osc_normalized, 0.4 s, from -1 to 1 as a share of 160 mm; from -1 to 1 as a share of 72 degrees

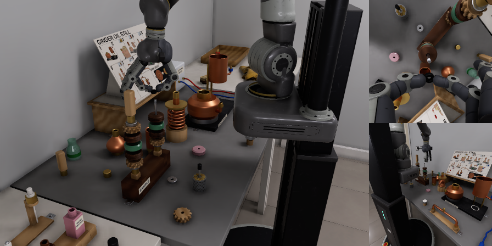R 434 33 1076, 8 3 -100, 92 39 8, 12, tips 0 -21 158, 30 95 176, 0 15 160, -30 96 176. Base. Camera 165 1052 1477, 14 -88 -44, -99 -16 0

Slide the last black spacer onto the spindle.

[-0.045, 0.105, -0.017, 0.000, 0.000, 0.000, 1.00, 0.000, 0.000, 0.000, 0.000, 0.000, 0.000, 0.000, 0.000, 0.000, 0.000, 0.000, 0.000, 0.000, 0.000, 0.000]
